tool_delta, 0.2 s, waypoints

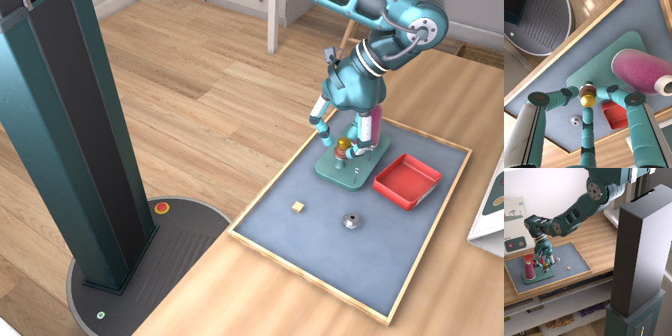R 160 519 571, 0 100 -1, 98 0 -20, 34, tips 0 -26 153, 22 12 152, -22 13 152. Base. Camera 1368, 0 72 70, 100 1 0

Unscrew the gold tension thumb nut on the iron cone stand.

R499500500501501552499t500500500i499500500m500500500 B500500500
